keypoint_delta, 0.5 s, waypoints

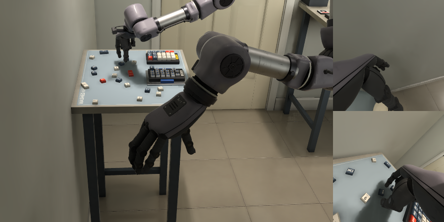R -150 661 1532, 0 100 -1, -42 1 91, 18, tips 15 23 125, 23 70 126, 5 44 74, -11 40 66, -27 38 59. L 11 485 651, 0 100 0, 94 0 35, 96, tips 15 12 123, 26 -105 124, 5 -106 125, -16 -106 122, -40 -102 103. Base. Camera 700, 2 51 86, 100 -4 0

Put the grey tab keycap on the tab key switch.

R495508505497500496498500506t500499500i500500500m500500500r500500500l500500500 L501500500500501500500501500 B500500500
